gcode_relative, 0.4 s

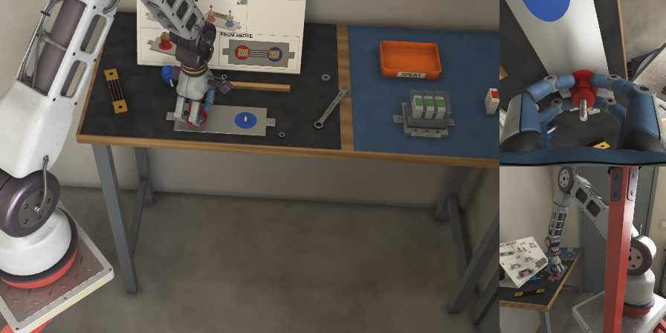R 759 147 868, 0 0 -100, -87 -49 0, 19, tips 19 -18 130, 18 18 131, -18 18 131, -18 -16 130. Base. Camera 115 -784 2095, 41 46 -78, 77 -63 3

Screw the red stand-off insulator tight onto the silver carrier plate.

G91 G1 X0.4 Y0.7 Z-0.4 A0.0 B0.0 C19.4 S28.3
M100 (thumb) 0.0 -3.6 0.0
M100 (index) 0.0 5.5 0.3
M100 (middle) 0.0 6.0 -0.4
M100 (ring) 0.0 -6.1 0.3
